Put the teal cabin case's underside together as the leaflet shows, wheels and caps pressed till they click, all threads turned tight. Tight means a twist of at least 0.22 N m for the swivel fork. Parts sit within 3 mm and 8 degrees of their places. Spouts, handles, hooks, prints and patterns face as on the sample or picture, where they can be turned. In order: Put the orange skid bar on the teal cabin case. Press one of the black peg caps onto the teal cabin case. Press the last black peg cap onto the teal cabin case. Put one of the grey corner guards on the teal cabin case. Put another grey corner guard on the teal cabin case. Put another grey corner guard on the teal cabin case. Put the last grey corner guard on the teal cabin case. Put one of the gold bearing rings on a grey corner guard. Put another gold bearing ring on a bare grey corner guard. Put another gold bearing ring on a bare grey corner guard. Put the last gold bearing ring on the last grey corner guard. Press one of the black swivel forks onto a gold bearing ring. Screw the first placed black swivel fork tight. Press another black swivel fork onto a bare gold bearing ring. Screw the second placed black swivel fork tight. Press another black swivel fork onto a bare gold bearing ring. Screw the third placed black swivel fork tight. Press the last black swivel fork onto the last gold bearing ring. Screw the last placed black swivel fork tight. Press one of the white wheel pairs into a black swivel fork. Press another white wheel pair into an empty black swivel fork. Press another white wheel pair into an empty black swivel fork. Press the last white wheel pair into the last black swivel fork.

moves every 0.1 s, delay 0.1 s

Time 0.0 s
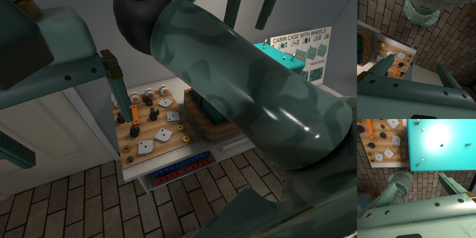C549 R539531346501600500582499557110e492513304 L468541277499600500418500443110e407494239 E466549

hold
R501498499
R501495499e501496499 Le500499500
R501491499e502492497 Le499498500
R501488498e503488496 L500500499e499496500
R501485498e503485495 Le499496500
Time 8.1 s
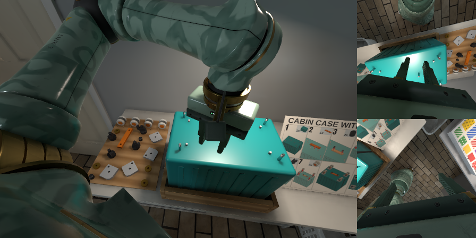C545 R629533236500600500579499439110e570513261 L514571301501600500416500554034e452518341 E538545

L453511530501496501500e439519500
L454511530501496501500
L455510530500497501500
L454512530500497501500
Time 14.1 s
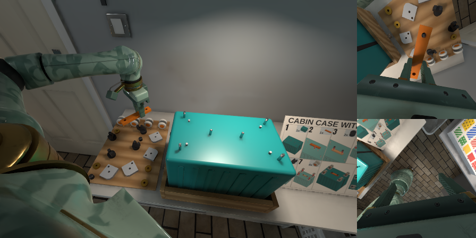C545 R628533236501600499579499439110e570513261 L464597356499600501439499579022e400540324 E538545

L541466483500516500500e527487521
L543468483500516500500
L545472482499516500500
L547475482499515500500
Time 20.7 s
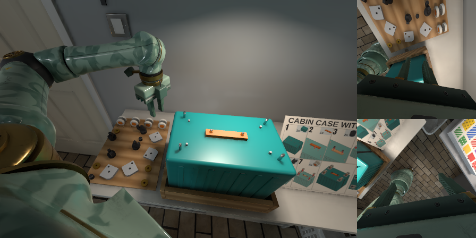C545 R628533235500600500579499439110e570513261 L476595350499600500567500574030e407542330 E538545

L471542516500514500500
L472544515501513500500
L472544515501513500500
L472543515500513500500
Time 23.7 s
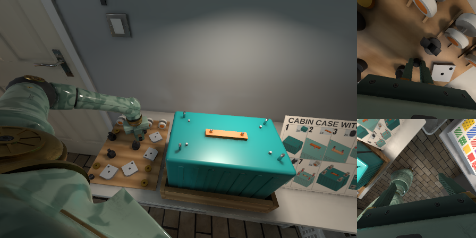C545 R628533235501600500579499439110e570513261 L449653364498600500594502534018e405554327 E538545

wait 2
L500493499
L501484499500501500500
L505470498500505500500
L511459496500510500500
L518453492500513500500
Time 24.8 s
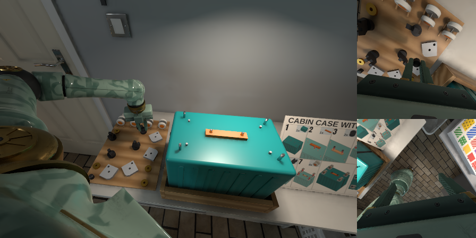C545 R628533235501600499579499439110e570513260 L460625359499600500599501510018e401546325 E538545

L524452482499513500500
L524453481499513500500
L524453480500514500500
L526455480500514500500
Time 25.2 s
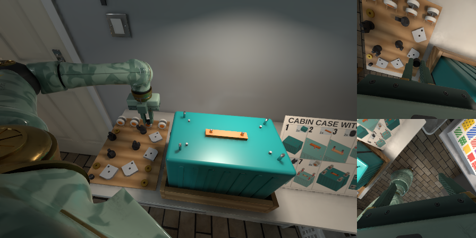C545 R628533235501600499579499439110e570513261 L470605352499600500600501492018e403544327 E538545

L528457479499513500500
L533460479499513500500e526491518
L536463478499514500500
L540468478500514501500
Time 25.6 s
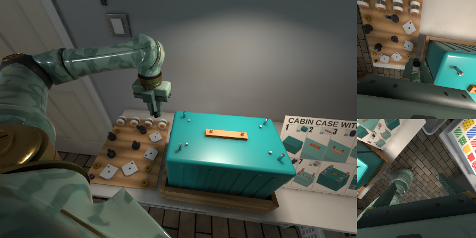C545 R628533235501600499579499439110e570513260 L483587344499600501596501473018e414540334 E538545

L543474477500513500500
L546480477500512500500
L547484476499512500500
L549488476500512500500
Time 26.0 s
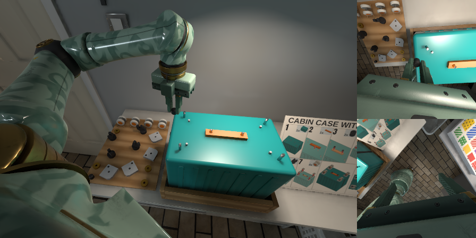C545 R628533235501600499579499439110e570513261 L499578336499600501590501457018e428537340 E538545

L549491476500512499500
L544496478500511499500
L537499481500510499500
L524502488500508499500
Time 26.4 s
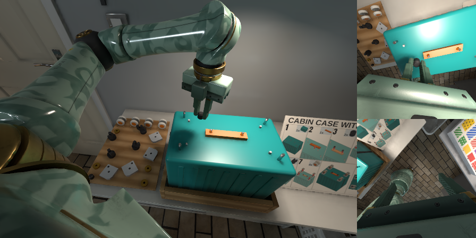C545 R628533235501600499579499439110e570513261 L518574326498600501582502443018e450534343 E538545

L512503494500506499500
L504502498
hold
hold
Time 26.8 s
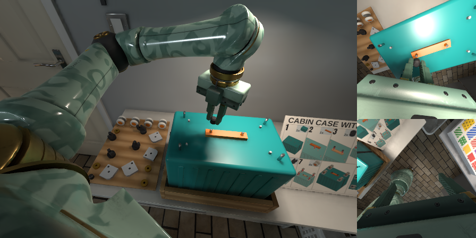C545 R628533235501600499579499439110e570513260 L525575323499600501577501436018e458535343 E538545

hold
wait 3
L499507499
L499514500
L499518500
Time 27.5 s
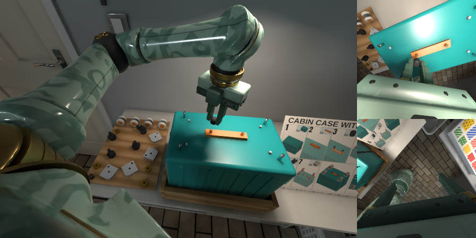C545 R628533235501600500579499439110e570513261 L525577323499600501577501436018e458537343 E538545

L499518500
L500516499
L500513499
L500511499
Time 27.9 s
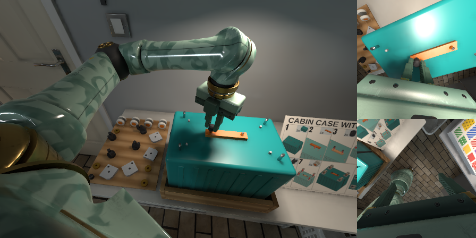C545 R628533235500600499579499439110e570513260 L525584323499600501577501436018e457541343 E538545

L499511499
L499511500
L499513500
L500513499
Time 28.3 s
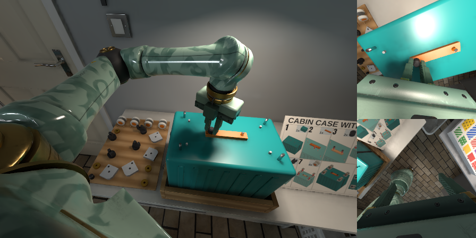C545 R629533236501600500579499439110e570514261 L525587324500600502577501436018e457544344 E538545

hold
hold
hold
L499507499
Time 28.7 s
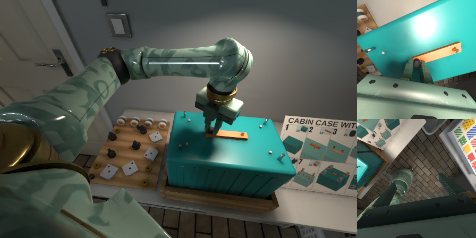C545 R629533236501600500579499439110e570514261 L525587323500600502577501436018e457544344 E538545

L499503499
L499500499
L500498499
hold
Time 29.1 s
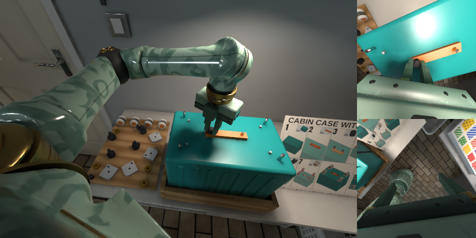C545 R628533235501600499579499439110e570513260 L525587323499600501577501436018e457543343 E538545

hold
hold
L500497499500500500513
hold
hold
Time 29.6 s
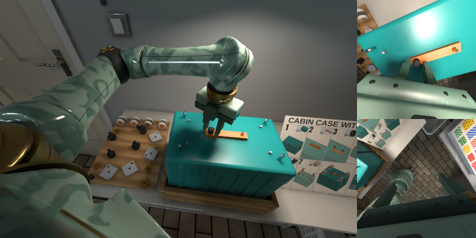C545 R628533235501600500579499439110e570513260 L525587323500600501577501436031e457543343 E538545

hold
hold
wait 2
L499493500
L496486500
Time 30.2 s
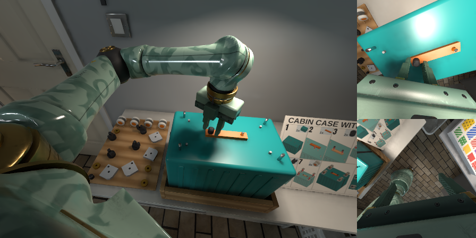C545 R628533235501600499579499439110e570513260 L525586323499600501577501436031e457542343 E538545

L481484501500498500500
L463487502500496500500
L450493503500496500500
L445498504500496500500
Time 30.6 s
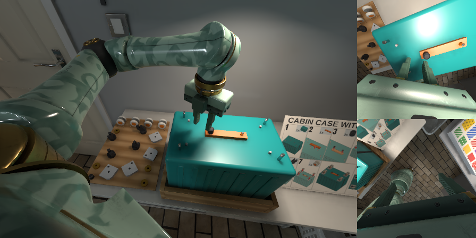C545 R628533235500600500579499439110e570513260 L515581324500600501579501438031e449539344 E538545

L443503504499496500500
L443507504499496501500
L444511504500496501500
L445515505500496501500
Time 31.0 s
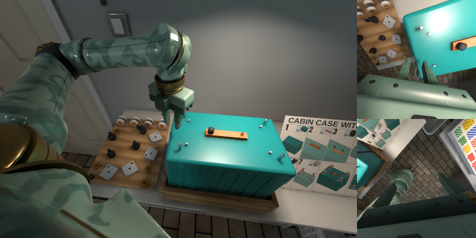C545 R628533235500600500579499439110e570513260 L489583326500600501583500444031e419540336 E538545

L447519504500496501500
L448523504500496501500
L451527503500496500500
L452530502500497500500
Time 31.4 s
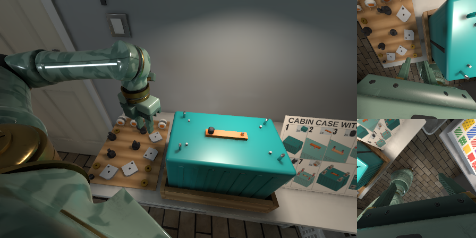C545 R628533235500600500579499439110e570513260 L468592328500600500586500449031e396540320 E538545

L454532500500497501500
L455533498500497501500
L456533495500497500500
L456532492500498500500
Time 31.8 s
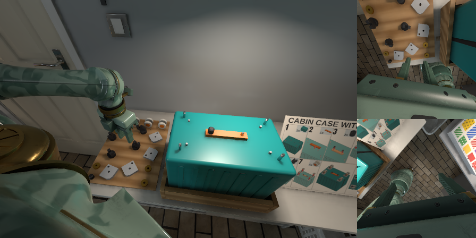C545 R628533235500600500579499439110e570513260 L448606327499600500588501452031e383534303 E538545

L456532490500498500500
L456531488e486491464
L455530487500498500500e488494464
L455529486500498500500e491495467
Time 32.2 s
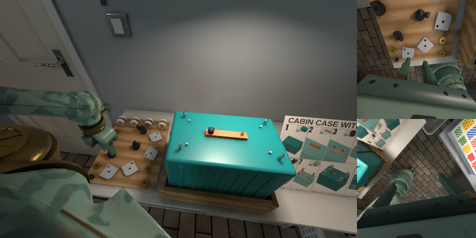C545 R629533236500600500579499439110e570513261 L430620322499600499589500454031e377530288 E538545

L454529485e493495470
L455528485500498501500e495497474
L460526486e496499479
L467523489
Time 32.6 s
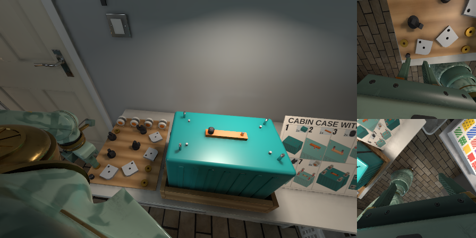C545 R628533235500600500579499439110e570513261 L412632316499600499590501456031e374529277 E538545

L479517493501499500500
L489511497
L497505499
hold
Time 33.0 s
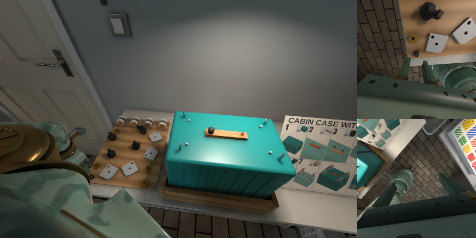C545 R628533235501600500579499439110e570513261 L405637314499600500590501457031e374530275 E538545

hold
hold
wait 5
L501505500
L501511501
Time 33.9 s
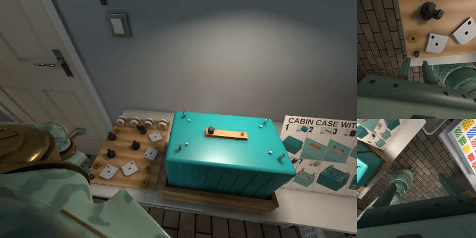C545 R628533235501600500579499439110e570513261 L406637314499600500590501457031e374530276 E538545

L500519501
L500524500
L500526500e504509524
L500524499e506506527
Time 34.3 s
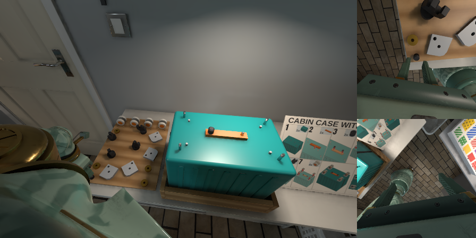C545 R628533235501600500579499439110e570513260 L406644314499600500590501457031e375533281 E538545

L500517499e506504522
L500509500e504502513
hold
hold
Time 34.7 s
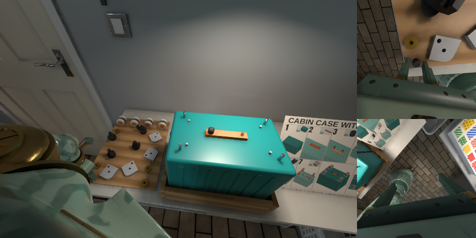C545 R628533235500600499579499439110e570513260 L406652314499600500590501457031e377536290 E538545

L499500500
L500500500500500500469
L500500500
hold
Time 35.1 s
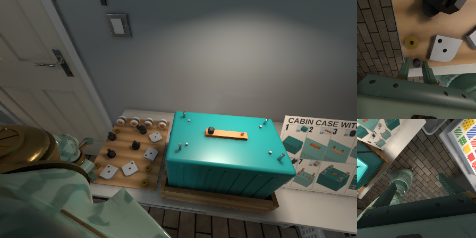C545 R628533235501600500579499439110e570513261 L406652314499600500590501457018e377536290 E538545

hold
hold
hold
L500492499e500492499
L501484500500499500500e500486497
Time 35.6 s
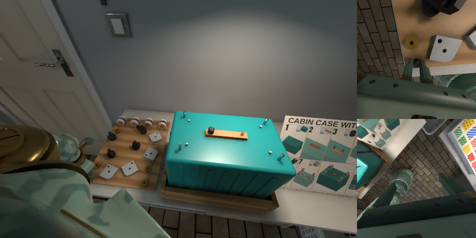C545 R628533235501600499579499439110e570513260 L406651314499600500590501457018e377535290 E538545

L508472502500495500500e499483491
L517464505499490500500e498484487
L528461508499487500500e499489492
L536463511500486500500e501495500
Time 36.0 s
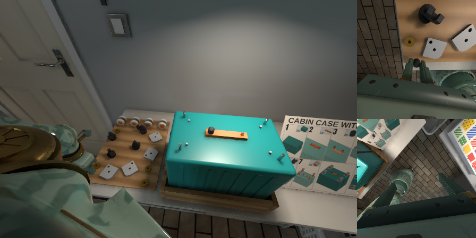C545 R628533235501600500579499439110e570513261 L412638316499600499595501468018e376528286 E538545

L540465513500486500500e502500508
L542466513500487500500e504504514
L543466513500486500500e506505520
L543466512500486500500e507507523
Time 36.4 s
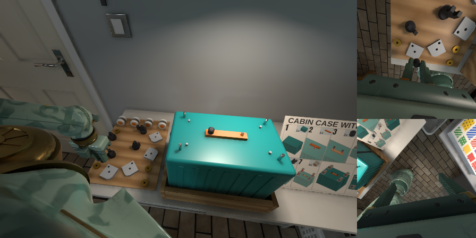C545 R629533236501600499579499439110e570513261 L427625321498600500599502485018e377528289 E538545

L541465511500486500500
L541463510500486499500
L542463508500485499500
L542463506500485500500
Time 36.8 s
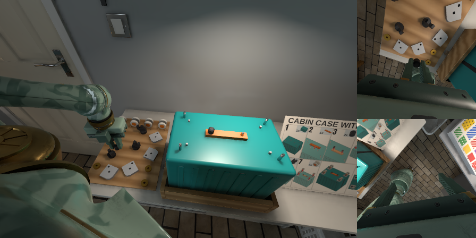C545 R629533236501600499579499439110e570514261 L446609326499600500600501508018e382532302 E538545

L543464504499485500500
L545465502499485500500
L546467500500485500500
L547469498500485500500
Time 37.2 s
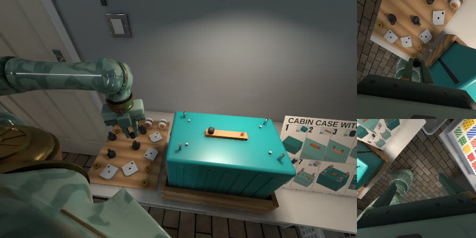C545 R629533236501600499579499439110e570514261 L465595327499600500596501529018e393539318 E538545

L549472497500485499500e549513543
L551474496500485499500e553505540
L552477496500486500500
L552481494500486500500
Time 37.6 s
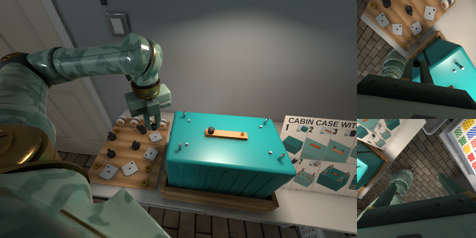C545 R629533236501600499579499439110e570514260 L482585326499600500589500546018e409542331 E538545

L553484494500485500500
L553486494500485499500
L554489494500485499500
L554491495501485499500
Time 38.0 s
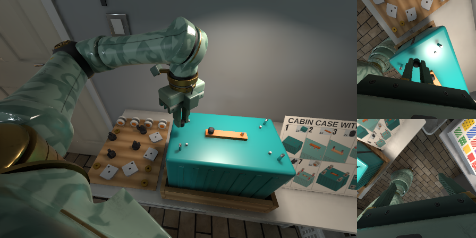C545 R629533236501600499579499439110e570514261 L508579324499600500575501566018e440538343 E538545

L554493495501485499500
L555495495500485499500
L555496495500485499500
L555497495500485499500
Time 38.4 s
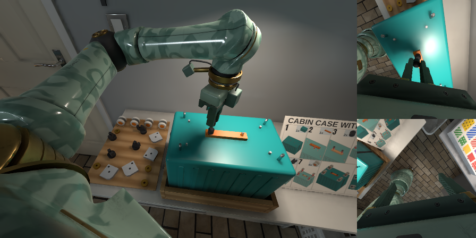C545 R629533236501600499579499439110e570514261 L530576322498600501559500580018e462533342 E538545

L549498495500486499500
L541499496500488499500e536499490
L528499498500491499500e525502492
L516500499500494499500e515502495
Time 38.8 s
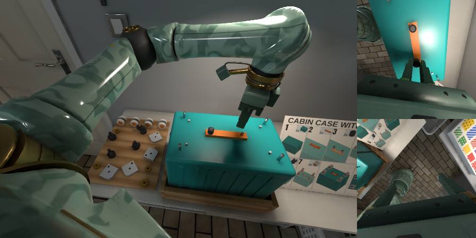C545 R628533236501600499579499439110e570513261 L546576320498600500546500589018e476530339 E538545

L506500500
hold
hold
hold
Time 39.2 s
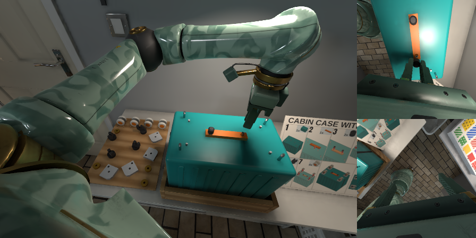C545 R628533235501600500579499439110e570513261 L549576320499600500542500591018e480531338 E538545

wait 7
L499506499
L499513499
L500518500
L500519500
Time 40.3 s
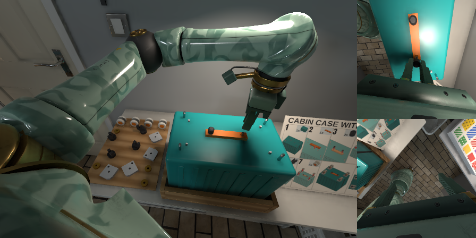C545 R628533235500600500579499439110e570513261 L549579320499600501543500591018e480534338 E538545

L500516499
L499512499
L500511500
L500512500
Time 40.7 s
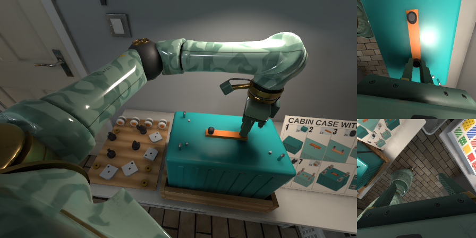C545 R628533235501600500579499439110e570513261 L549586320499600501543500590018e479538338 E538545

L500510500
L499513500
hold
hold
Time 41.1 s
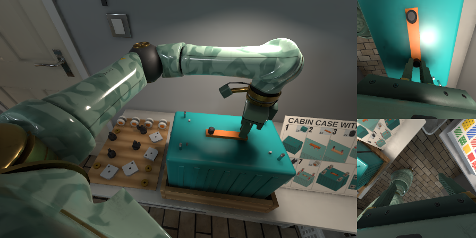C545 R629533236501600500579499439110e571514261 L549587321500600501543499590018e480539339 E538545

L500512499
hold
L500511499
L500507499
L499503499
L500500499
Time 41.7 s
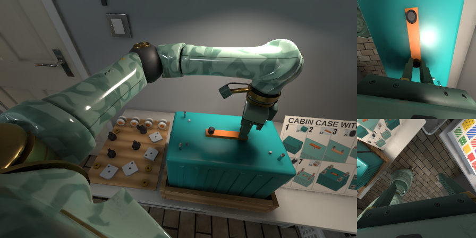C545 R629533236501600500579499439110e570513261 L549587321500600501543499590018e480539339 E538545

L500497499
hold
hold
L500497499500500500513
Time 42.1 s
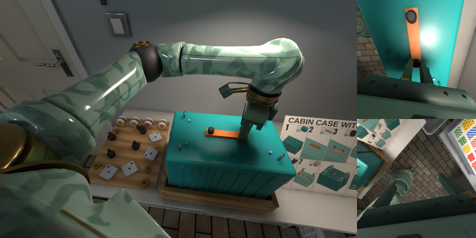C545 R628533235501600499579499439110e570513260 L549587320499600501543500590018e479539338 E538545

hold
hold
hold
hold
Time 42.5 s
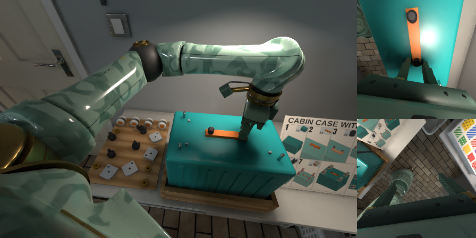C545 R628533235501600500579499439110e570513260 L549586320499600501543500590031e479538338 E538545

hold
hold
L499492500
L497484501
L484478503
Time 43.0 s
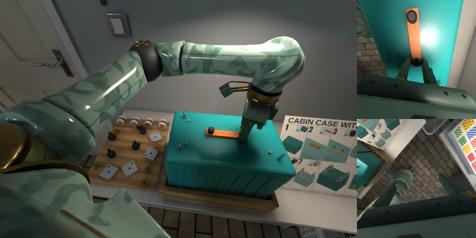C545 R628533235500600499579499439110e570513260 L549586320499600501543500590031e479537338 E538545

L469477506500499500537
L455483510
L448492511
L444498512e445503508
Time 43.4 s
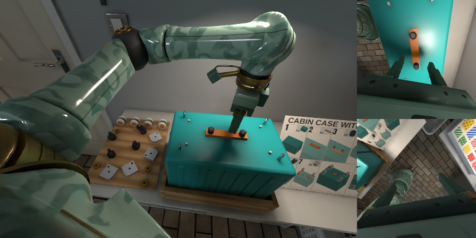C545 R628533235500600500579499439110e570513261 L535577323500600501542499591068e463531342 E538545

L443501512e444506504
L444503511e444508500
L444504511500499501500e443505495
L445507511e442508491
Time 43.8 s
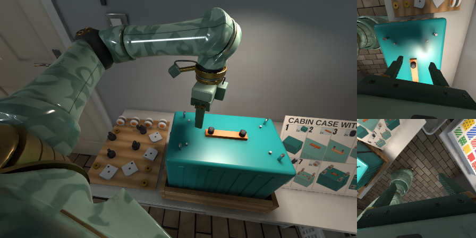C545 R628533235500600500579499439110e570513260 L512577328500600501542499591068e439534342 E538545

L445509511
L446515512
L449521512
L455531511500499501500
